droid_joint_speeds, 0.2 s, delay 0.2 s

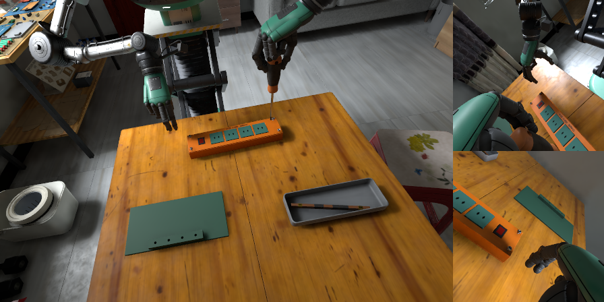R joints 31 46 -66 134 3 -85 71, 355 -78 754, 0 1 -100, 100 5 0, 83, tips 15 -2 124, 24 95 125, 6 95 125, -10 40 66, -21 39 60. L joints 120 71 -116 106 132 -65 -75, 440 223 929, 4 -4 -100, 12 99 -3, 24, tips 14 -27 124, 23 -65 125, 6 -67 126, -10 -43 56, -21 -38 54. Torso joints 218. Base. Camera 942 71 1237, -64 1 -77, 13 99 -10

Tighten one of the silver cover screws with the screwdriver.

[0.00, -0.01, 0.00, 0.00, -0.01, -0.01, 0.00, 0.14, 0.000, 0.000, 0.000, 0.000, 0.000, 0.000, 0.000, 0.000, 0.000, 0.000, 0.000, 0.000, 0.000, 0.000, 0.000, 0.00, 0.01, 0.00, 0.01, 0.00, 0.00, 0.00, 0.90, 0.000, 0.000, 0.000, 0.000, 0.000, 0.000, 0.000, 0.000, 0.000, 0.000, 0.000, 0.000, 0.000, 0.000, 0.000, 0.000, -0.047, -0.096, 0.00]
